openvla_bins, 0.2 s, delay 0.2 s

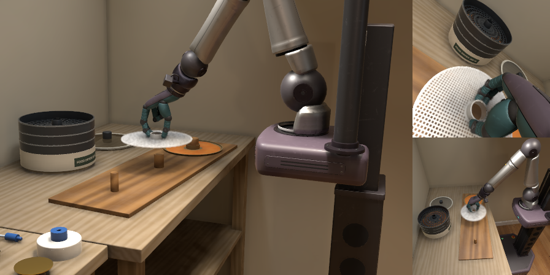R -146 -13 1603, -2 97 23, -91 -11 41, 31, tips 15 22 124, 24 67 125, 6 68 125, -10 42 56, -22 41 51. Base. Camera 1344, 2 -97 -24

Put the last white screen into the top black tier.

121 118 127 128 128 128 43 128 128 128 128 128 128 128 128 128 128 128 128 128 128 128 128 128 128
